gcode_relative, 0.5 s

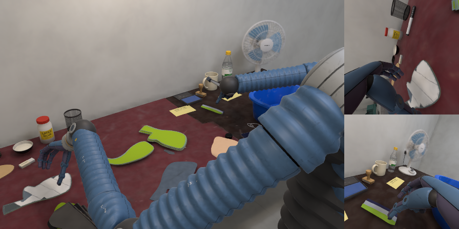R 846 -226 829, 53 -3 -85, 26 -95 19, 24, tips 16 13 145, 15 68 143, 6 35 79, -9 32 70. L 764 659 813, -5 53 -85, -99 -14 -3, 98, tips 15 16 142, 23 -98 142, 6 -98 142, -10 -99 138. Camera -229 779 1550, 73 -48 -49, -56 -83 -2

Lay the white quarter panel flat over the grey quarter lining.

T1 G91 G1 X0.0 Y-0.1 Z0.0 A0.0 B0.0 C0.0 S22.5
T2 G91 G1 X-2.2 Y15.8 Z-28.4 A0.0 B0.0 C0.0 S97.9
